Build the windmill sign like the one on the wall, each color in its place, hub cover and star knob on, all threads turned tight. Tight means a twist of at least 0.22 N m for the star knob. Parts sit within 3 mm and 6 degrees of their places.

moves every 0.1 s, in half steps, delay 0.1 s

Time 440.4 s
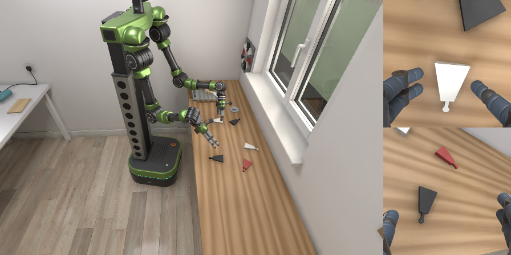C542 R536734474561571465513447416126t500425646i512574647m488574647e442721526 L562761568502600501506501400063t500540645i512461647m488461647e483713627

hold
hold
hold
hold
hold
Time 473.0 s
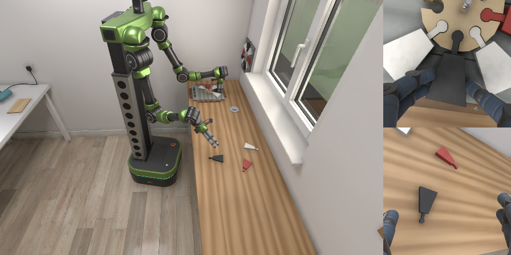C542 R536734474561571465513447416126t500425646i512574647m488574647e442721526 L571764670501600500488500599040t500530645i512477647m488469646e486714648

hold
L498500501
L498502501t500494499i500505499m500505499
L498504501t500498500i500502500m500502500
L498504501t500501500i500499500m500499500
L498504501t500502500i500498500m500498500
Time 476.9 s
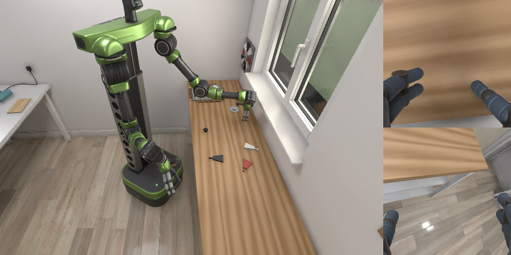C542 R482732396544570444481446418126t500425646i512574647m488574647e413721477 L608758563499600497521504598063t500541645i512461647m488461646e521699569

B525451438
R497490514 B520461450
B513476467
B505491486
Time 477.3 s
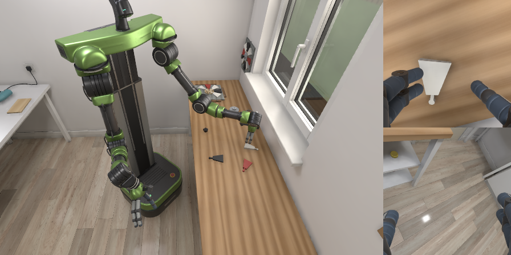C542 R451735360534571438467448422126t500425646i512574647m488574647e398721456 L604757504499600499538501593063t500541645i512461647m488461646e521699528

hold
hold
hold
hold
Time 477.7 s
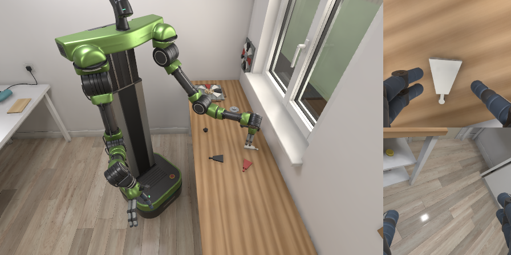C542 R447733360532570437465447423126t500425646i512574647m488574647e396721454 L604757499499600498540503592063t500541645i512461647m488461646e520699523

hold
hold
hold
hold
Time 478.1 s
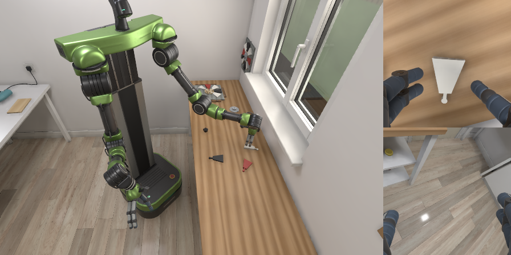C542 R447734358532571437465447423126t500425646i512574647m488574647e396721454 L604757498499600498540502592063t500541645i512461647m488461646e520699523

hold
hold
hold
hold
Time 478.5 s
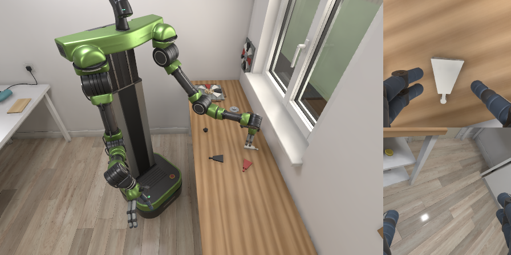C542 R447734359532571437465447423126t500425646i512574647m488574647e396721454 L604757498499600498540502592063t500541645i512461647m488461646e520699523

L497502500
L497510500
L496526499500502500500
L497542497
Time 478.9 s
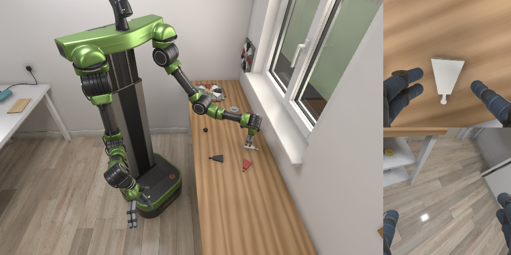C542 R447734359532571437465447423126t500425646i512574647m488574647e396721454 L604758498499600498540502592063t500541645i512461647m488461646e520699523

L497554497
L498558499t500496500i500504500m500504500
L499546502t500495500i500505500m500505500
L499532502t500495500i500505500m500505500
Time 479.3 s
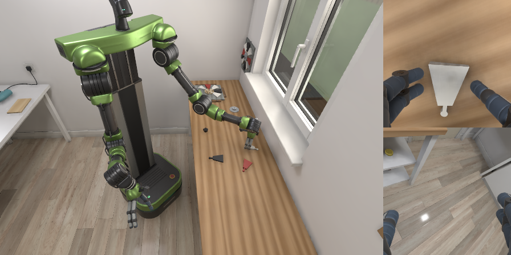C542 R447734359532571437465447423126t500425646i512574647m488574647e396721454 L604766498499600498541502591059t500539645i512462647m488463646e521698522

Lt500495500i500505500m500505500
Lt500495500i500505500m500505500
L497502500t500495500i500505500m500505500
Lt500495500i500505500m500505500
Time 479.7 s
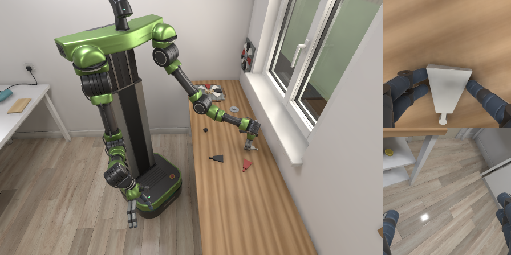C542 R447734359532571437465447423126t500425646i512574647m488574647e396721454 L604769498499600498541502591049t500534645i512468647m488468647e521698522

Lt500501500i500501500m500505500
Lt500501500m500505500
Lm500505500
Lm500505500
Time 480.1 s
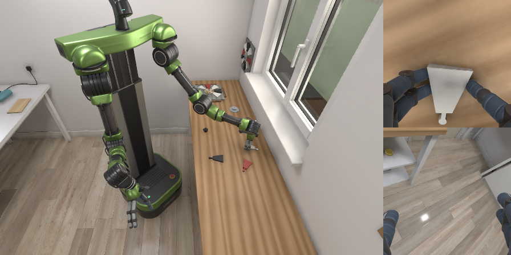C542 R447734359532571437465447423126t500425646i512574647m488574647e396721454 L604769498499600498541502591046t500534645i512469647m488474647e521698522

Lt500496499i500503499m500501499
Lt500493499i500506499m500503499
Lt500490498i500507498m500505498
hold
Li500507499m500506499
L497500500
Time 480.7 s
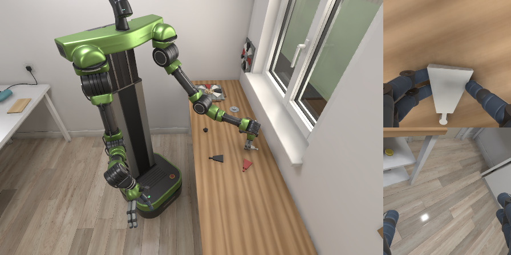C542 R447734359532571437465447423126t500425646i512574647m488574647e396721454 L604769498499600498541502591043t500533645i512470646m488475646e521698522

L497496500
L497490500
L497478503
L496452505501500498500
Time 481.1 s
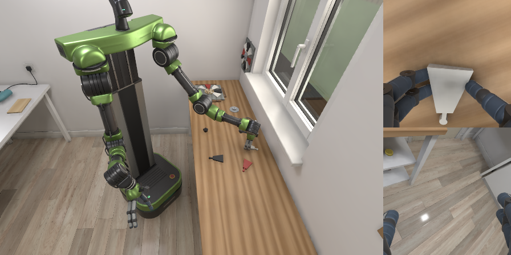C542 R447734359532571437465447423126t500425646i512574647m488574647e396721454 L604769498499600498541502591043t500533645i512470647m488475646e521698522

L493428512502498494500
L482420534509492486500
L468428561512484476500
L447454599520476462500
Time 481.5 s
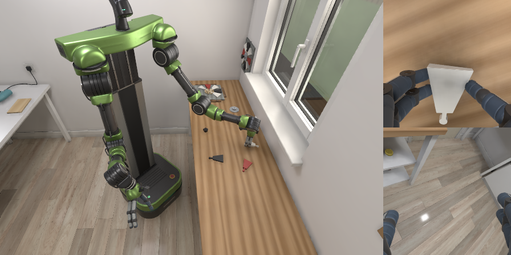C542 R447734359532571437465447423126t500425646i512574647m488574647e396721454 L603762498501600499540501592043t500532645i512470647m488475646e518701523

L432476628525468448500
L422492648528464438500
L418498657527462432500
L417500662524464432500
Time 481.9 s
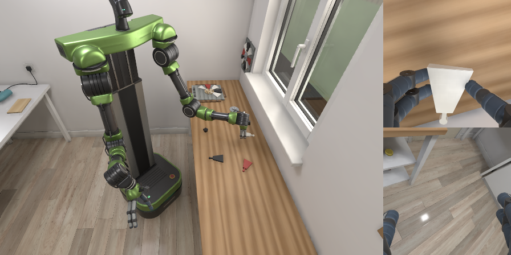C542 R447734359532571437465447423126t500425646i512574647m488574647e396721454 L595754516524596512524482595043t500532645i512470647m488475646e501713532

L417500665522464435500
L419500666515464447500
L420500667509464458500
L421500666502464473500
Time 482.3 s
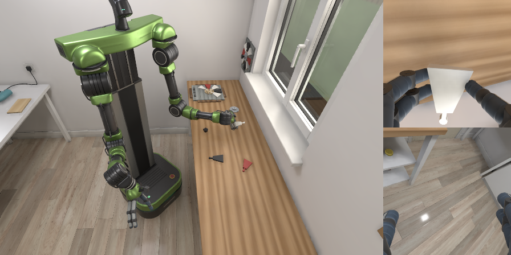C542 R447734359532571437465447423126t500425646i512574647m488574647e396721454 L585754538548583528500468595043t500532645i512470647m488475646e478721545

L421500666497466482500
L423500664492466488500
L423500664492466491500
L423500664491464492500
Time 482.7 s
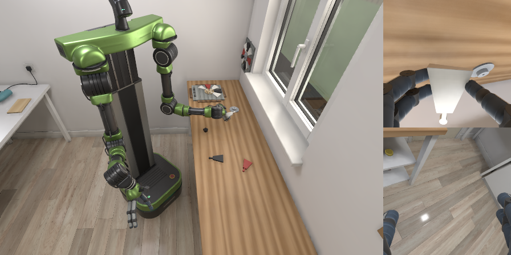C542 R447734359532571437465447423126t500425646i512574647m488574647e396721454 L572754567554575539475470592043t500532645i512470647m488475646e463722552

L423500664489464494500
L424498665484464497500
L424498665477464502500
L424496668467464512500
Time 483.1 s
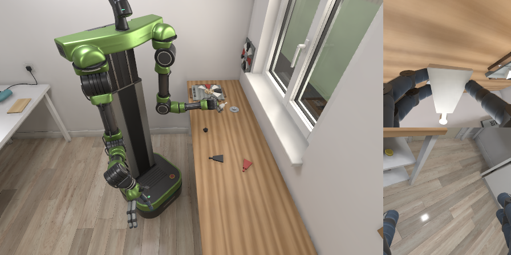C542 R447734359532571437465447423126t500425646i512574647m488574647e396721454 L560754592549575543458477588043t500532645i512470647m488475646e454722551

L426496669457464521500
L428496671448464529500
L429496672441464534500
L430496670440464539500
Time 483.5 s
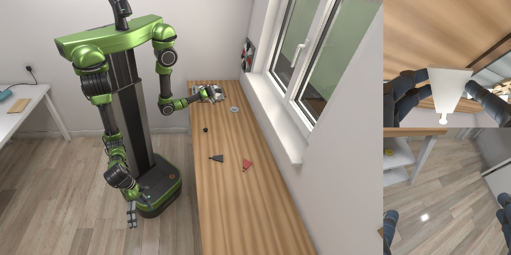C542 R447734358532571437465447423126t500425646i512574647m488574647e396721454 L548754617535587535443490581043t500532645i512470647m488475646e461722550

L431500666441464540500
L439510644451468538500
L449524616461474532500
L466528576474484523500
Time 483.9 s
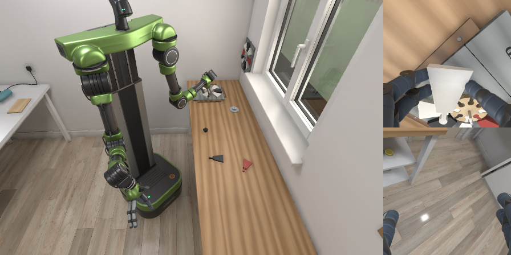C542 R447734359532571437465447423126t500425646i512574647m488574647e396721454 L539755639514598514431500572043t500532645i512470647m488475646e482720567

L480526543484490513500
L489516520
L494508508
hold
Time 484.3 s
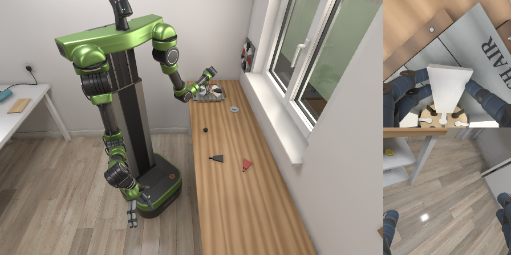C542 R447734359532571437465447423126t500425646i512574647m488574647e396721454 L533760652502600499424502565043t500532645i512470647m488475646e489716578

hold
hold
L498504499
L500506500
L500510500
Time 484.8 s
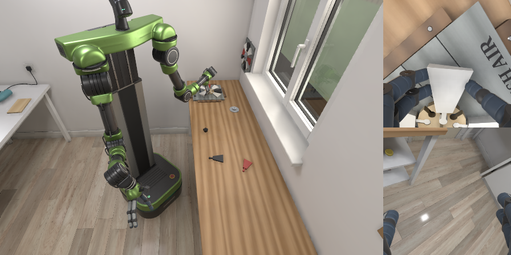C542 R447734359532571437465447423126t500425646i512574647m488574647e396721454 L533760652501600499424502565043t500532645i512470647m488475646e489715578

L499512502
L499510502
L499508502
L500506500
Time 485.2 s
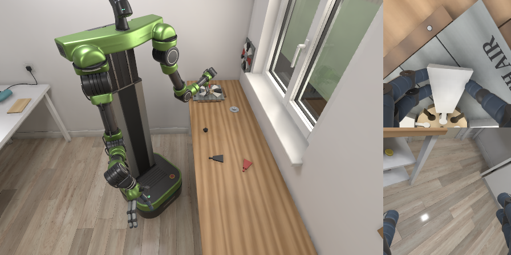C542 R447734359532571437465447423126t500425646i512574647m488574647e396721454 L533762652501600499424502565043t500532645i512470647m488475646e489715578

L498504499
hold
L496502499
hold
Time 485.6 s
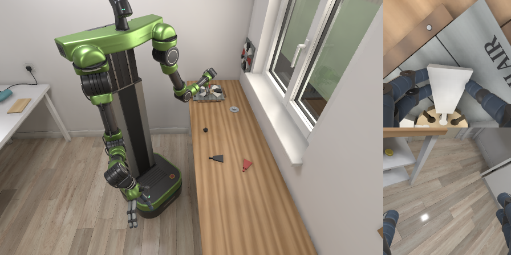C542 R447734359532571437465447423126t500425646i512574647m488574647e396721454 L533763652501600499424502565043t500532645i512470647m488475646e489715578

L496500502
L497502500
hold
hold
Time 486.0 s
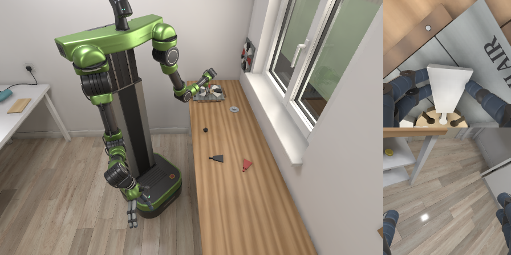C542 R447734359532571437465447423126t500425646i512574647m488574647e396721454 L533764652501600499424502565043t500532645i512470647m488475646e489716577

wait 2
L499502502
L499504502t500494500i500506499m500505499
L499504502t500498500i500502500m500502500
L498504499t500501500i500499500m500499500
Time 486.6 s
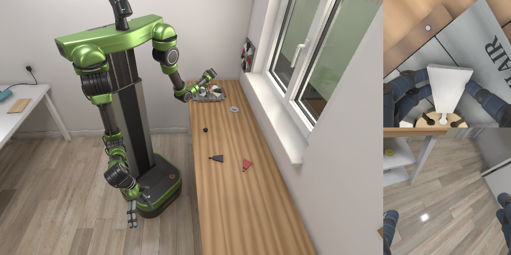C542 R447734359532571437465447423126t500425646i512574647m488574647e396721454 L533764652501600499424502565043t500533645i512470647m488475646e489716577

Lt500502500i500498500m500498500
L498500499t500503500i500496500m500496500
L497486500t500503500i500496500m500496500
L498468499501500498500t500502500m500493500
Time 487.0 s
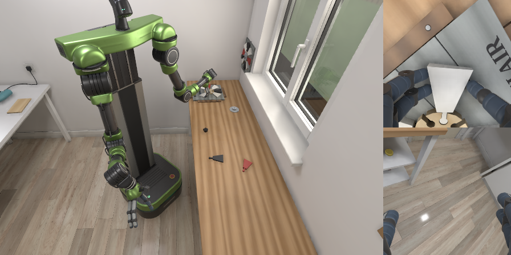C542 R447734359532571437465447423126t500425646i512574647m488574647e396721454 L533765652501600499424502565048t500535645i512468647m488473647e488716577

L501444486505496494500t500499500m500494500
L508432465512488489500t500502500i500497500m500493500
L518438427522476477500t500504500i500495500m500493500
L529456392532462464500
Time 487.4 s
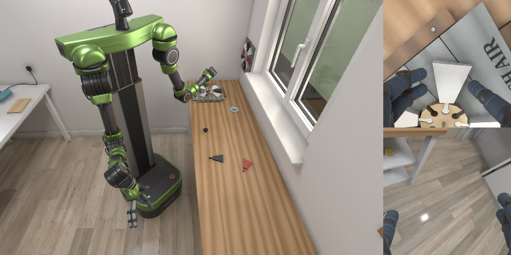C542 R447734359532570437465447423126t500425646i512574647m488574647e396721454 L534759650504600501423502563054t500536645i512465647m488466647e488716576

L543478356538452451500
L553490337541446440500
L564496327537444432500
L569500327531444427500
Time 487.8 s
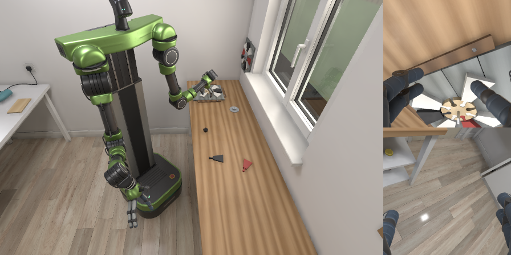C542 R447734359532571437465447423126t500425646i512574647m488574647e396721454 L541753632523595523412510546062t500540645i512461647m488461647e478721561

L571502325520448426500
L569502327506452430500
L563502325487456437500
L556502324470458445500
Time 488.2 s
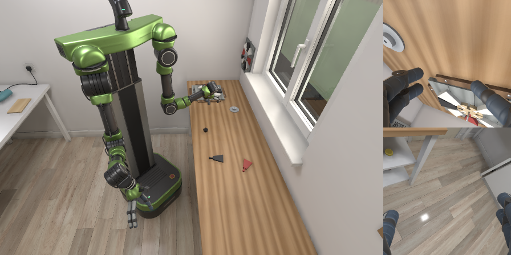C542 R447734359532571437465447423126t500425646i512574647m488574647e396721454 L552753606545577546411539523062t500540645i512461647m488461647e463722550

L546502323457462452500
L535502322447464457500
L525502321442466460500
L520502320438468462500
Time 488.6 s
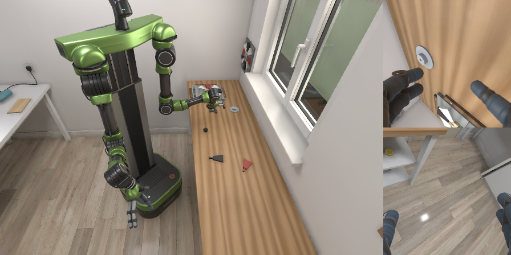C542 R447734359532571437465447423126t500425646i512574647m488574647e396721454 L560753579556570545423564496062t500540645i512461647m488461647e459722551

L513506320437468464500
L506508319435468465500
L497512317435466472500
L487514317434464480500
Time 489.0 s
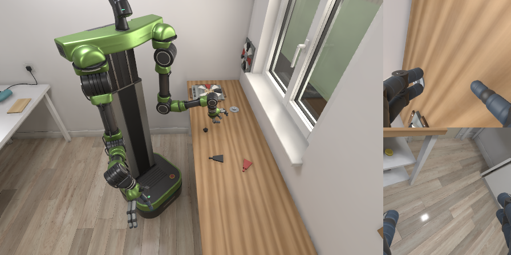C542 R447734359532571437465447423126t500425646i512574647m488574647e396721454 L563753551563570534441571462062t500540645i512461647m488461647e456722553

L477516313436460496500
L467520313436456515500
L463520312438452535500
L461520311441448550500
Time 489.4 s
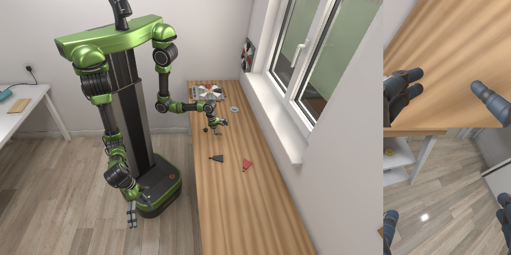C542 R447734359532571437465447423126t500425646i512574647m488574647e396721454 L560756523561575523457557430062t500540645i512461647m488461647e456722555

L463516312447444562500
L467514313453444567500
L476510328460446565500
L483506347467450559500
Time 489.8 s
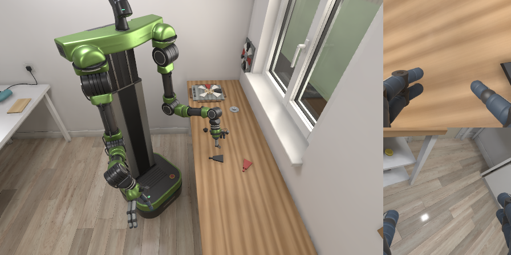C542 R447734358532571437465447423126t500425646i512574647m488574647e396721454 L554759494532594513470523407062t500540645i512461647m488461647e470722548

L490502386479462545500
L495500424486474530500
L497500459492486516500
L500498482
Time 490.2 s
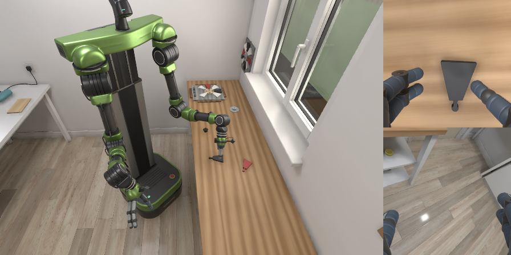C542 R447734358532571437465447423126t500425646i512574647m488574647e396721454 L551760473504600504488505401062t500540645i512461647m488461647e482720539

hold
hold
hold
hold
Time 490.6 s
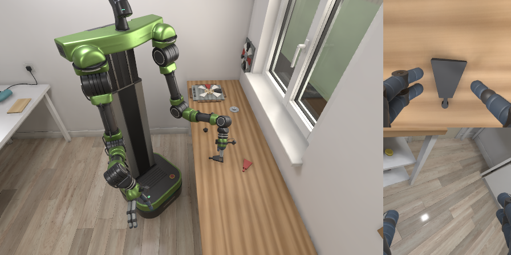C542 R447734359532571437465447423126t500425646i512574647m488574647e396721454 L551760471500600502491502400062t500540645i512461647m488461647e484720537

hold
L499502502
L502508501
L502520501
L502530501500498500500
L500538500
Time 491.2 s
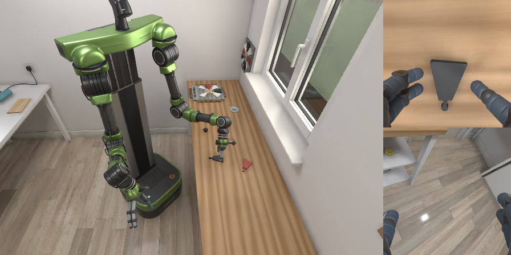C542 R447734358532571437465447423126t500425646i512574647m488574647e396721454 L551762471500600502491502400062t500540645i512461647m488461647e484720537

L499542502t500496500i500504500m500504500
L500534500500500500500t500495500i500505500m500505500
L499524502t500495500i500505500m500505500
Lt500495500i500505500m500505500
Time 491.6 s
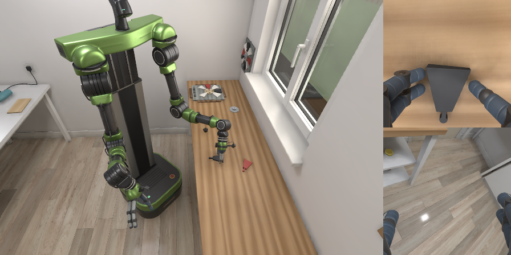C542 R447734358532571437465447423126t500425646i512574647m488574647e396721454 L551768471500600502492502400055t500537645i512464647m488464647e483720538

Lt500495500i500505500m500505500
Li500506500m500505500
Lt500495501i500506500m500505500
Lt500500501i500501500m500505500
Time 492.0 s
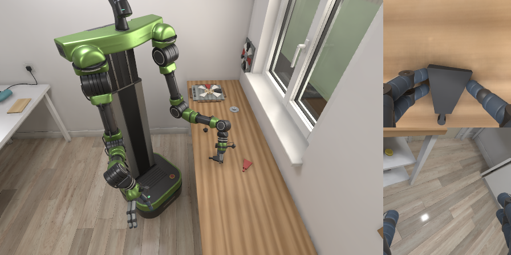C542 R447734358532571437465447423126t500425646i512574647m488574647e396721454 L551768470500600501492501400048t500534645i512469647m488470647e483720538

Lm500505500
Lm500506500
Lt500499500i500502500m500501500
Lt500495499i500504499m500502499
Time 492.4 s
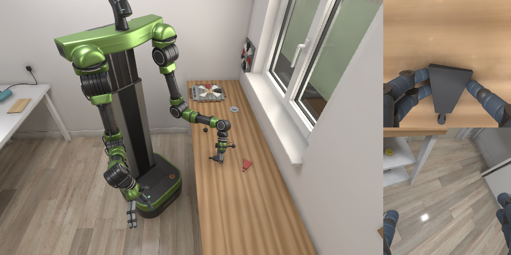C542 R447734359532571437465447423126t500425646i512574647m488574647e396721454 L551768470500600501492501400046t500534646i512469647m488474647e483720538

Lt500491498i500506498m500503498
Lt500489498i500507498m500506498
Lt500490498
Li500507499
L499502504
L499498504
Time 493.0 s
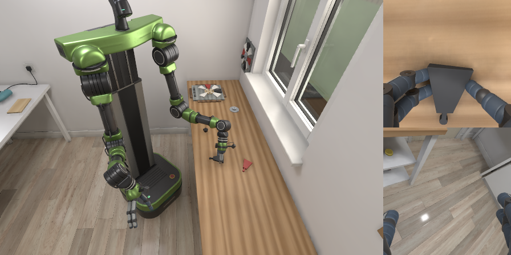C542 R447734358532571437465447423126t500425646i512574647m488574647e396721454 L551769470500600501492501400043t500533645i512471646m488475646e483720538

L499492504
L499480504
L499450507501502498500
L499420514499506494500
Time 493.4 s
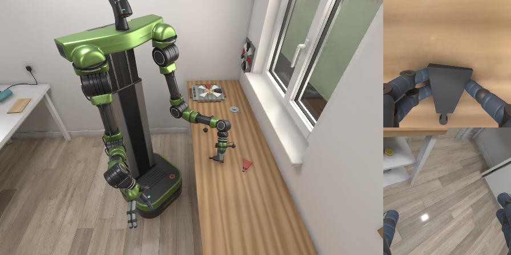C542 R447734358532571437465447423126t500425646i512574647m488574647e396721454 L551768471500600502492502400043t500532645i512470647m488475646e483720538

L498402540498516483500
L500404572498530470500
L503428616500546453500
L508456651503560440500
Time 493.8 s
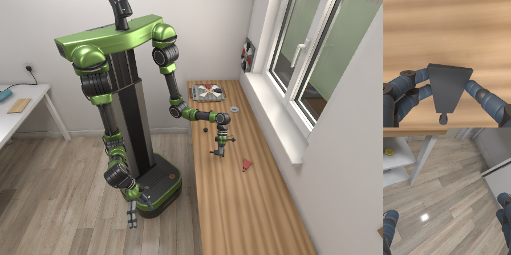C542 R447734358532571437465447423126t500425646i512574647m488574647e396721454 L552755475507600501485502401043t500532645i512470647m488475646e481720540

L515480678509568430500
L523492690516570423500
L531500693526570423500
L535502694535566428500
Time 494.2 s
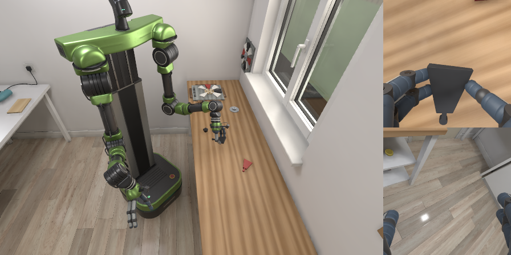C542 R447734359532571437465447423126t500425646i512574647m488574647e396721454 L555750500540592495457514411043t500532645i512470647m488475646e465722551

L536502693547562443500
L533502693555558458500
L526502692566554476500
L519502691574550491500
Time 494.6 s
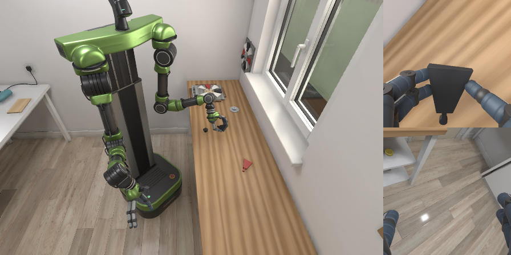C542 R447734358532571437465447423126t500425646i512574647m488574647e396721454 L561749529567574493440548436042t500532645i512470647m488475646e451721553

L508502690581546502500
L497502686585544510500
L487500683587542514500
L480500683586542518500
